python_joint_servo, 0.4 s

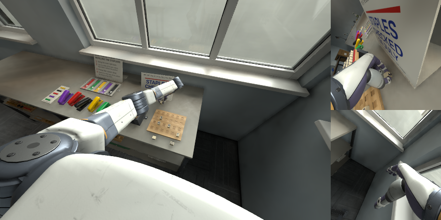R joints 16 141 -51 130 -40 8 158, 346 -471 304, 0 0 -100, 100 0 0, 96, tips 15 -12 123, 21 106 124, 4 106 125, -13 107 122, -28 104 102. L joints 58 10 -62 35 24 -99 109, 637 273 21, -17 0 -99, -1 -100 0, 4, tips 15 -32 124, 16 -59 125, 6 -44 73, -10 -40 64, -22 -39 58. Torso joints 752. Base. Head 22 53. Camera 119 28 675, 56 23 -80, 38 -93 0
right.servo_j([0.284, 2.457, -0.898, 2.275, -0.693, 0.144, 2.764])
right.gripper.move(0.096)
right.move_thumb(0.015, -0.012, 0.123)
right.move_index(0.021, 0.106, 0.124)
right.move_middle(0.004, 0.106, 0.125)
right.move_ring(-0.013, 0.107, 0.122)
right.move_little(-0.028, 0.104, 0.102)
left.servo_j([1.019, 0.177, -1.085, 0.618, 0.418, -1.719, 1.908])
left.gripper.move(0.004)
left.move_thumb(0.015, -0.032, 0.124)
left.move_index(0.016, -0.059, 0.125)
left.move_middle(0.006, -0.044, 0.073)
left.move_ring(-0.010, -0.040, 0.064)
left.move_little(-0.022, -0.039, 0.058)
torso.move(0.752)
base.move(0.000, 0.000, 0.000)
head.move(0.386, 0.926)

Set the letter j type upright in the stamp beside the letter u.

right.servo_j([0.285, 2.458, -0.899, 2.276, -0.693, 0.144, 2.764])
left.servo_j([0.959, 0.386, -1.141, 1.077, 0.412, -1.727, 1.916])
left.gripper.move(0.000)
left.move_thumb(0.016, -0.039, 0.122)
left.move_index(0.017, -0.054, 0.123)
left.move_middle(0.006, -0.044, 0.069)
left.move_ring(-0.010, -0.040, 0.060)
left.move_little(-0.021, -0.041, 0.055)
